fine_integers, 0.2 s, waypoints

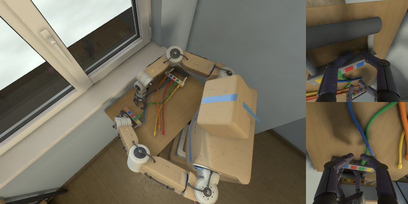R 479 -79 57, 7 23 -97, -96 28 0, 16, tips 0 -16 146, 0 16 147. L 549 7 21, 18 -42 -89, 81 -45 38, 16, tips 0 16 146, 0 -16 146. Base. Camera 241 261 1061, 15 -37 -92, -95 -32 -2
47892,-7873,5651,-17609,23590,2133,1564,0,-1616,14637,0,1609,14686,54868,712,2084,23376,12889,-616,1576,0,1646,14609,0,-1590,14650,0,0,0

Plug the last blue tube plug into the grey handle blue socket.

45869,-5994,5660,-20542,21234,2445,1592,0,-1626,14636,0,1640,14681,54822,653,2103,23449,12955,-678,1567,0,1656,14608,0,-1604,14646,-7,-25,5
